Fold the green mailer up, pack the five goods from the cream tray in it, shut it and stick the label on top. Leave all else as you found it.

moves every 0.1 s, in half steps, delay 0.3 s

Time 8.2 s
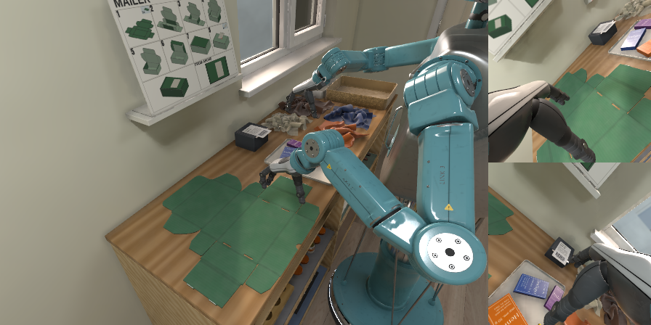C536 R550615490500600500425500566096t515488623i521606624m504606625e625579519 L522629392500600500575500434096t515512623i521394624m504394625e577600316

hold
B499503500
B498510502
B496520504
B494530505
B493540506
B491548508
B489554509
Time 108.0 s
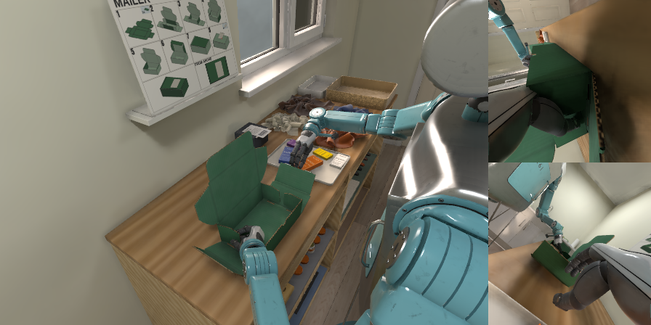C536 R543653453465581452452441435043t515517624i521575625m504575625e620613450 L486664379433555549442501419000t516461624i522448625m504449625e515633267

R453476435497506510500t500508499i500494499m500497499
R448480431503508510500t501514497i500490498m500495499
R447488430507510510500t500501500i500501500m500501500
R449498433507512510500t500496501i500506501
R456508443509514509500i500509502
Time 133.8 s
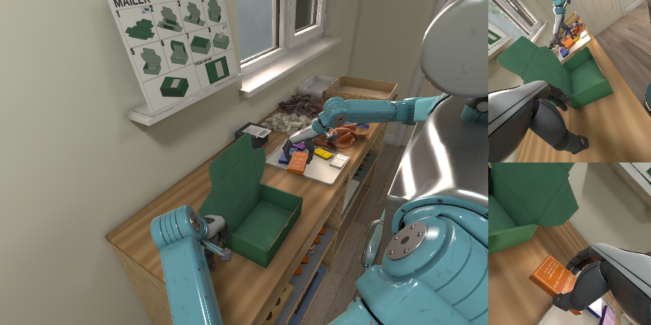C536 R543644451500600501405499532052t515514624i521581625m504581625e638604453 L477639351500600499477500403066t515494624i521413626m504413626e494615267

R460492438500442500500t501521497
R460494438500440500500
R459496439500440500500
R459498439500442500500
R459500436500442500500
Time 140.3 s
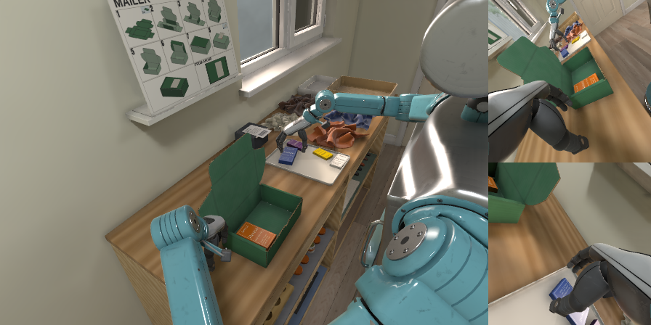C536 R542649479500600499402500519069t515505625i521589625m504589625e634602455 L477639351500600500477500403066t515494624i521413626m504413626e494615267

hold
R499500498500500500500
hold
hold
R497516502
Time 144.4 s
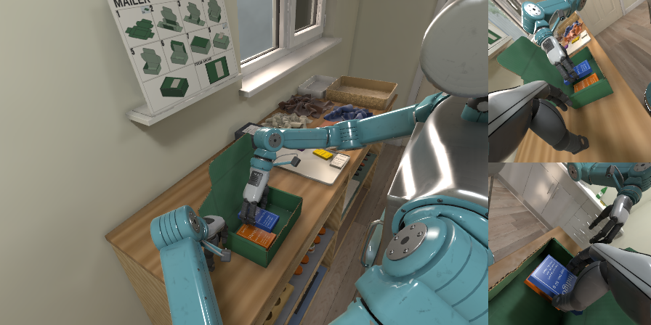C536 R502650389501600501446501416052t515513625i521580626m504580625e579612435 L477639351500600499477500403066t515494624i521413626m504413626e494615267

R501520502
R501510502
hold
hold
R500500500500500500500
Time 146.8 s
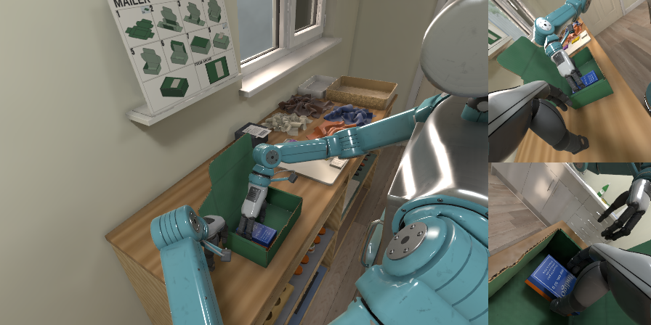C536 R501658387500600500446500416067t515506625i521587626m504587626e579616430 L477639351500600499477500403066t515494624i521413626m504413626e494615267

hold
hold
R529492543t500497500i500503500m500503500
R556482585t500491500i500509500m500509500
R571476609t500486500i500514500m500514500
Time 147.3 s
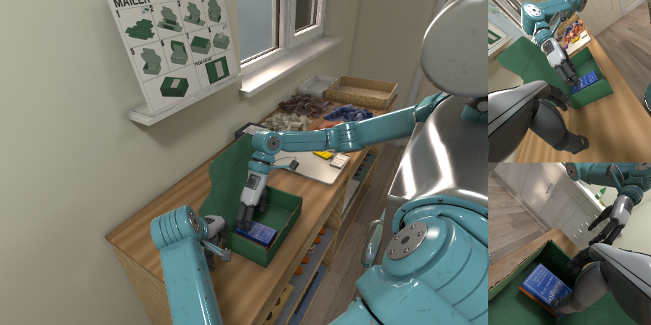C536 R501648387500600500446500416066t515506625i521587626m504587626e577613432 L477639351500600500477500403066t515494624i521413626m504413626e494615267

R573478605t500486499i500513499m501514500
R585486592500502500500i500508499
R600494578t500496499
R610498571500504497500
R609500570
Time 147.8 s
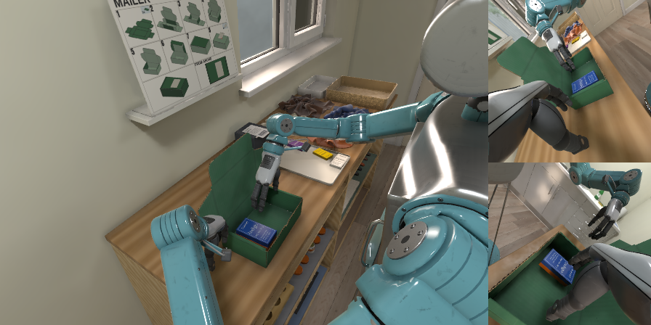C536 R514644406499600500445500416093t515493624i521602626m504600626e592611444 L477639351501600500477500403066t515494624i521413626m504413626e494615267

R602504574499504498500
R597506583
R591508592500502500500
R586510596502504499500e585448508
R584510597500504497500
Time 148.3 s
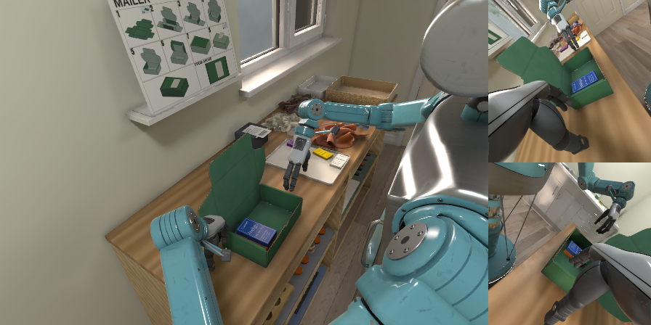C536 R541643426499600500443500418096t515489623i521604625m505604626e622607454 L477639351501600500477500403066t515494624i521413626m504413626e494615267

R584510597
R586512596499504498500
R586512596
R590516591502504499500
R591524585
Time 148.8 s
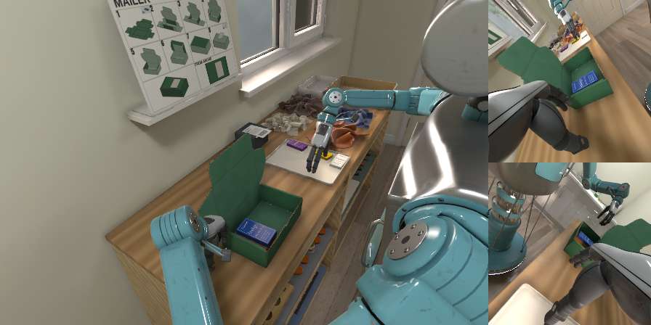C536 R564645451500600500441500419096t515489623i521604625m505604626e644595455 L477639351500600500477500403066t515494624i521413626m504413626e494615267

R581540572502502499500
R565548557
R538536532
R514514512
hold
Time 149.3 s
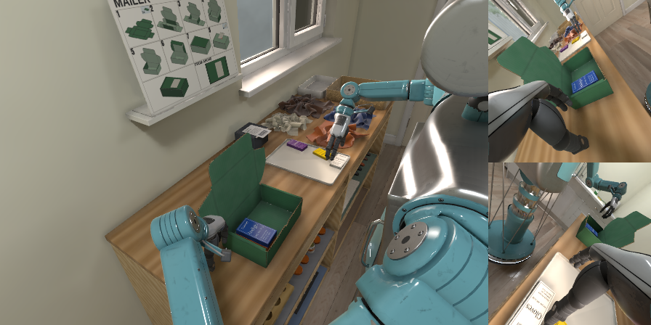C536 R586651474499600500438500421096t515489623i521604625m505604626e653587454 L477639351500600500477500403066t515494624i521413626m504413626e494615267

hold
hold
R499524496
R497544492
R497548492
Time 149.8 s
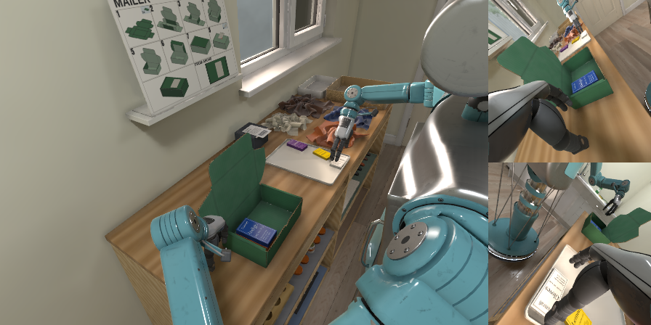C536 R591655478500600500438500421096t515489623i521604625m505604626e653588454 L477639351500600500477500403066t515494624i521413626m504413626e494615267

R498536497
R498522497
R495510493
R494506492
R494508492e498498501
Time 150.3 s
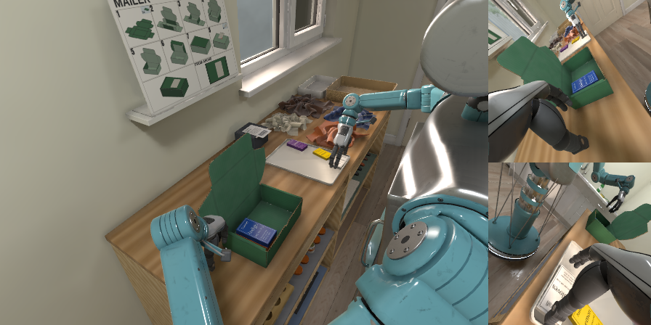C536 R591664477500600500438500421096t515489623i521604625m505604626e651593453 L477639351500600499477500403066t515494624i521413626m504413626e494615267

R495506493
R495504496
hold
R499502498
Rm499501500
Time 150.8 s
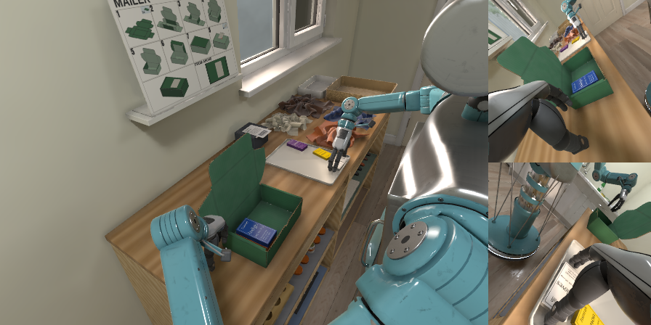C536 R589666475500600500438500421096t515489623i521604625m505604626e651593453 L477639351500600499477500403066t515494624i521413626m504413626e494615267

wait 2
Rt500505501i500493501m500495500
Rt500510501m500489500
Rt500507501i500494501
Rt500505500i500496500m500495500
Rt500505501i500497500m500499500
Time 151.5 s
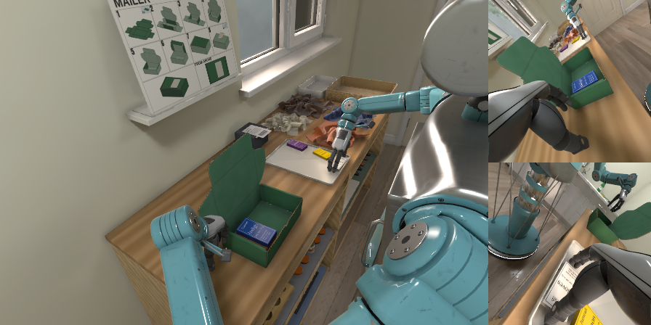C536 R589666475500600500438500421096t515490624i521603625m504604625e651593453 L477639351500600500477500403066t515494624i521413626m504413626e494615267

Rt500517502i499491501m500496500
Rt501529501i499484502m500491500
Rt501532500i499480502m500489500
Ri500479502m500488500
Rm500487500
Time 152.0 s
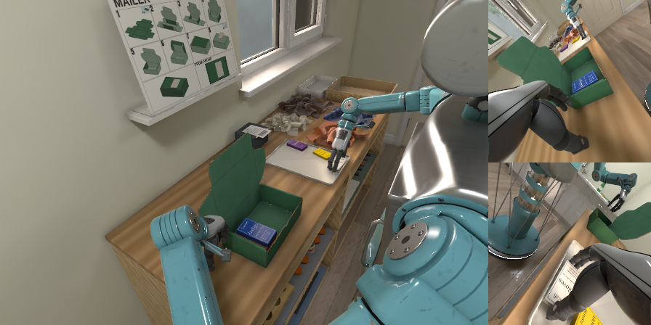C536 R589666474500600500438500421085t515497625i521597625m504598625e651593453 L477639351500600500477500403066t515494624i521413626m504413626e494615267

R500488500
R500464500i499479501m500488500
R486438488500506500500
R460420465500516500500
R435422441500528500500
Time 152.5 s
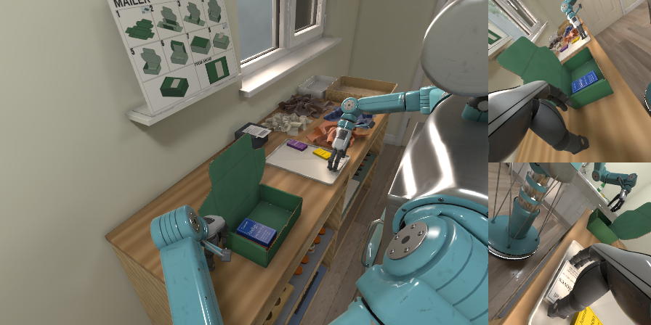C536 R589666474500600500438500421083t515499625i521597626m504597625e651593453 L477639351500600499477500403066t515494624i521413626m504413626e494615267

R416434425498542501500
R409454415498552501500
R412472411498556501500
R415482408498558501500
R418488406498558501500
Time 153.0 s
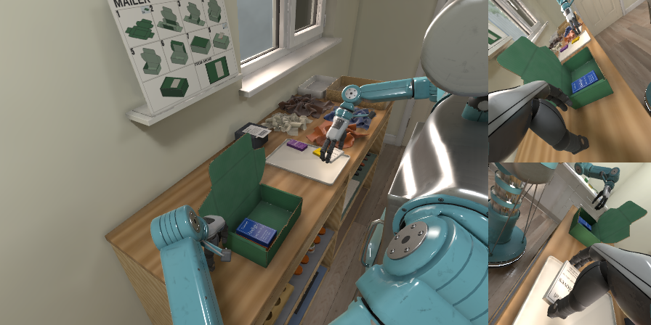C536 R577648464501600501424501435083t515499625i521596626m504596625e655582454 L477639351500600499477500403066t515494624i521413626m504413626e494615267

R417490405500556503500
R414490404500558503500
R408490406500562503500
R401490413500564503500
R394492421501564502500
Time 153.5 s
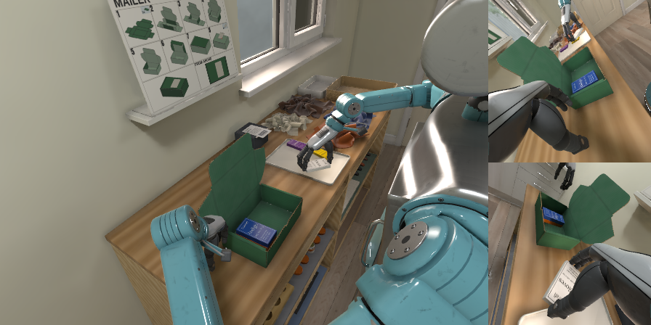C536 R556643440502600500402502479082t515499625i521596626m504596625e649591454 L477639351500600499477500403066t515494624i521413626m504413626e494615267

R390496429501564502500
R391504430501558502500
R403524427500544500500e365536422
R426552430502526499500e411526431
R456592453502512499500e471530449
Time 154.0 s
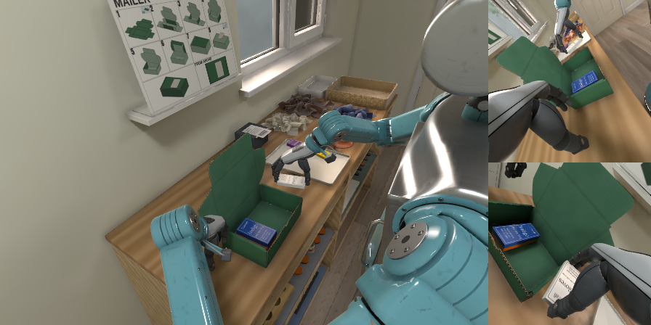C536 R530641418500600500406500535082t515499625i521596626m504596625e612620444 L477639351500600499477499403066t515494624i521413626m504413626e494615267

R481612477e514530468
R497596492
R502562499
R501538502
R501520502
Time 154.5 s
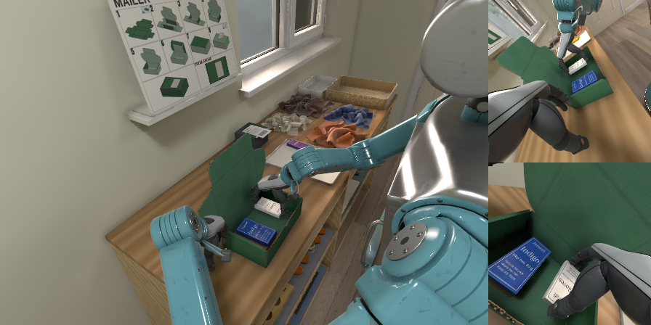C536 R513657404500600500417500555082t515499625i521596626m504596625e594628428 L477639351500600499477500403066t515494624i521413626m504413626e494615267

R501510502
R501504502
hold
hold
Rt501527500i500482501m500490500
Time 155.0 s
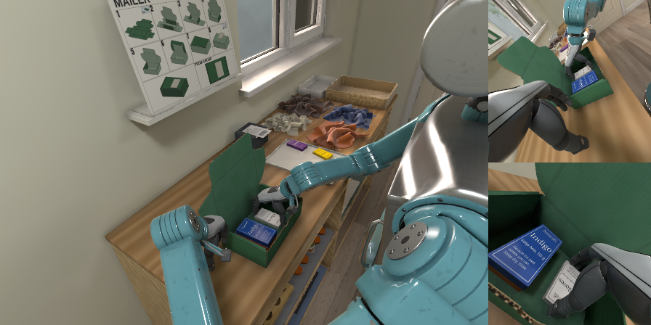C536 R513666404500600500416500555082t515499625i521596626m504596625e597630427 L477639351500600499477500403066t515494624i521413626m504413626e494615267

Rt500512501i500492501m500495500
Rt500499500i500501500m500501500
Rt500499500
Rt500499500i500502500m500502500
Rt500499500i500502500m500502500
Rt500499500i500500501m500504500
Rt501496500i500504500m500505500
